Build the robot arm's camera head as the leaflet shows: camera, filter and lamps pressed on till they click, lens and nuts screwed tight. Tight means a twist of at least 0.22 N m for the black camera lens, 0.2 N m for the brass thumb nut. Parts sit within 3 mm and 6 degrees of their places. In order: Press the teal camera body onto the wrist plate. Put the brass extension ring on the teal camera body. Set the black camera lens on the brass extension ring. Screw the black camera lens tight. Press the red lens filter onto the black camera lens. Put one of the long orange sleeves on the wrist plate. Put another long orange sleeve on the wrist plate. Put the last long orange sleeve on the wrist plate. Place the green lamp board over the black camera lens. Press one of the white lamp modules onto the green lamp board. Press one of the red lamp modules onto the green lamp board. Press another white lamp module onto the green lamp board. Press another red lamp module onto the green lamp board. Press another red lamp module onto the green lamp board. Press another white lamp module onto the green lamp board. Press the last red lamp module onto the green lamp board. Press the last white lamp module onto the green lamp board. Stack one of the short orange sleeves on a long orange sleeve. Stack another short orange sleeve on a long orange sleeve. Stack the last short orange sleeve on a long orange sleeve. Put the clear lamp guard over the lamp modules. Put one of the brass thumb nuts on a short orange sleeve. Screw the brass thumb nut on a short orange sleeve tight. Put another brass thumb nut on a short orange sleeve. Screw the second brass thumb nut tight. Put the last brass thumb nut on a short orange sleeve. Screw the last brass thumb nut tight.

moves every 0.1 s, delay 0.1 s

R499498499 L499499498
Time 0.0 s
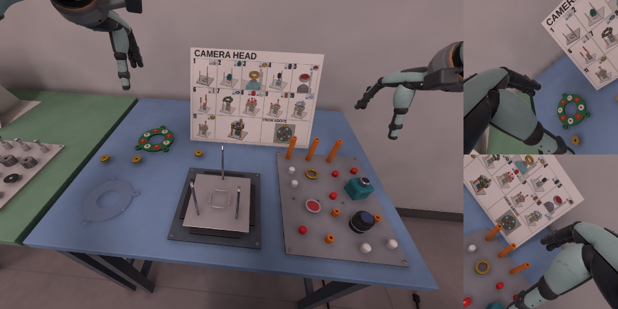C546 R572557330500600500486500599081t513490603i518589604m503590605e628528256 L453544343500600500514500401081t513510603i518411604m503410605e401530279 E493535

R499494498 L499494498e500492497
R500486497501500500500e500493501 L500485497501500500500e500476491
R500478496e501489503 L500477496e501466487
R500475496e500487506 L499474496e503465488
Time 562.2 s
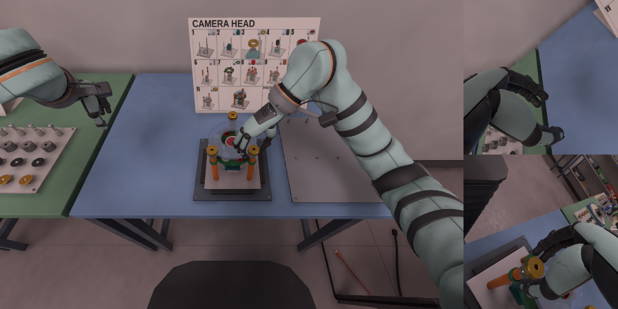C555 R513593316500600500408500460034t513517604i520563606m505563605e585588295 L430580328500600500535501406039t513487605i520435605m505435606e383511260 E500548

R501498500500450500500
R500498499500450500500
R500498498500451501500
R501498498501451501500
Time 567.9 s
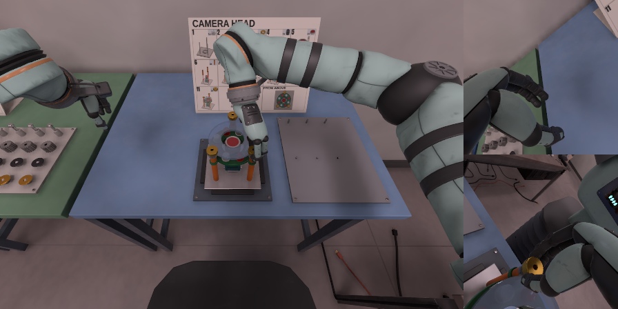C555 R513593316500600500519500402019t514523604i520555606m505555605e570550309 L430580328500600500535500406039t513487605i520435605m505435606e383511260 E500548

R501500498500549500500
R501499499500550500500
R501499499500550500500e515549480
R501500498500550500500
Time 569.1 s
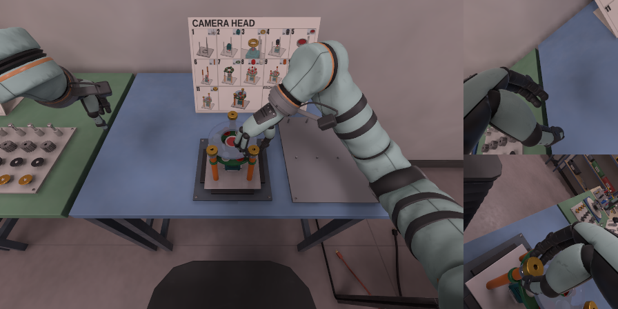C555 R513593316500600500403500474023t513521604i521556606m505557606e584591293 L430580328500600500535500406039t513487605i520435605m505435606e383511260 E500548

Ri499506500
hold
hold
R501499499
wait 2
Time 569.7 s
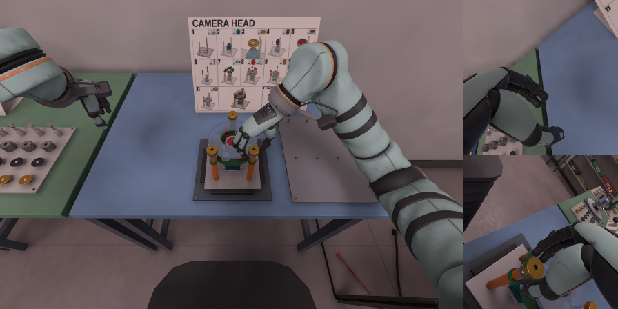C555 R513593316500600500404500473034t513516604i520563606m505562606e584591293 L430580328500600500535500406039t513487605i520435605m505435606e383511260 E500548

hold
R501499499500478500500
R501499499500457500500
R500498499500451501500
R500498499500451501500e488459522
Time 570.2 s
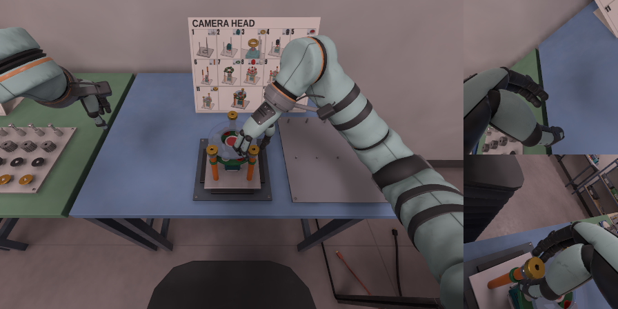C555 R513593316501600500417501444034t513516604i520563606m505562606e584585297 L430579328500600500535501406039t513487605i520435605m505435606e383511260 E500548

R500498499500450500500
R500498499500450500500
R501497499500451501500
R501497498501451501500
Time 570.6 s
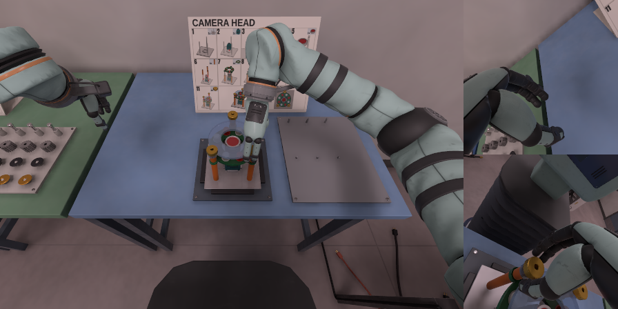C555 R513593316500600500479500402034t513516604i520563606m505562606e577564306 L430579327500600500535500406039t513487605i520435605m505435606e383511260 E500548

R501498498501450500500
R500498499500450500500
R500498499500450500500e471462499
R501498499501450500500
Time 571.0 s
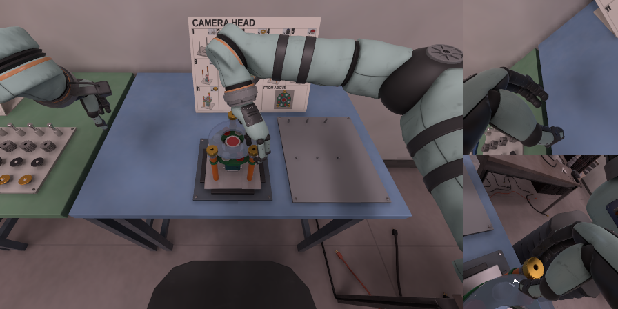C555 R513592316500600500552500414034t513516604i520563606m505562606e566542309 L430579328500600500535500406039t513487605i520435605m505435606e383511260 E500548

R502499499500450501500
R502499498500450500500
R501498498500451500500
R501498499500451500500
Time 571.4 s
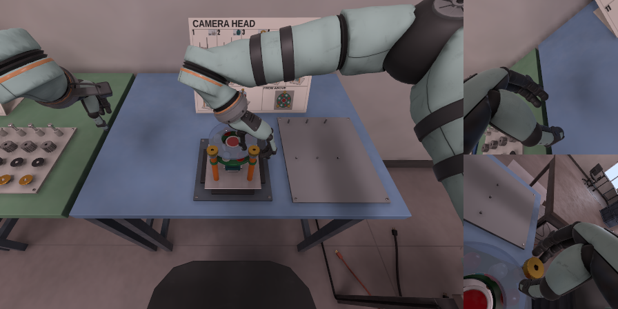C555 R514593316500600500597500474034t513516604i520563606m505562606e558528307 L430580328500600500535500406039t513487605i520435605m505435606e384511260 E500548

R501498499500451500500e505485495
R501498499500451501500
R501498499500451501500
R501498499501451500500
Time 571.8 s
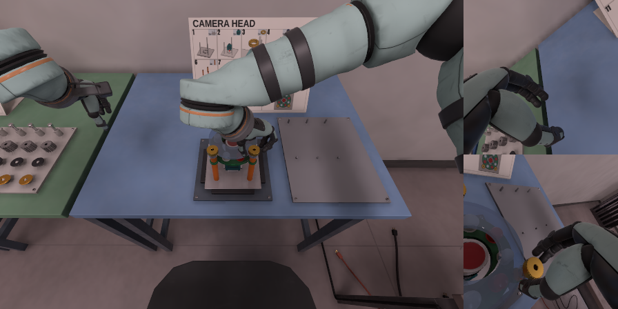C555 R514593316500600499588500548034t513516604i520563606m505562606e560520304 L430580328500600500535500406039t513487605i520435605m505435606e384511260 E500548

R501498499500451500500
R501499499500451501500e539500494
R501499499500451501500
R502498499500451501500
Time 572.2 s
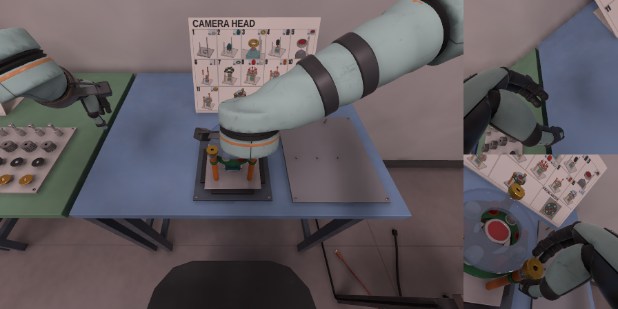C555 R514593316501600500530500595034t513516604i520563606m505562606e573516302 L430580328500600500535500406039t513487605i520435605m505435606e384511260 E500548

R502498499500451501500
R502499499500455501500
R501499500500472501500
R501498500
